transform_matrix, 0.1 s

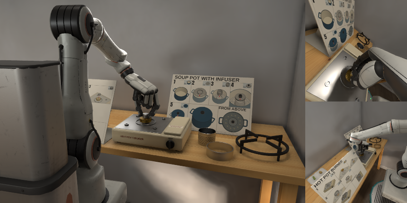R 501 -99 119, 1 0 -100, -8 -100 0, 20, tips 21 42 176, 34 84 178, 9 83 178, -14 58 85, -30 58 77. Base. Camera -534 -368 451, 94 22 -25, 22 -97 0
matrix: 0.997 -0.077 0.006 0.501 -0.077 -0.997 0.004 -0.099 0.005 -0.005 -1.000 0.119; gripper: 0.020; thumb: 0.021 0.042 0.176; index: 0.034 0.084 0.178; middle: 0.009 0.083 0.178; ring: -0.014 0.058 0.085; little: -0.030 0.058 0.077
base: 0.000 0.000 0.000

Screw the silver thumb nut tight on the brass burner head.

matrix: 0.835 -0.550 -0.001 0.501 -0.550 -0.835 0.005 -0.098 -0.004 -0.004 -1.000 0.118; gripper: 0.005; thumb: 0.023 0.054 0.173; index: 0.033 0.077 0.176; middle: 0.009 0.078 0.176; ring: -0.015 0.059 0.081; little: -0.030 0.059 0.074
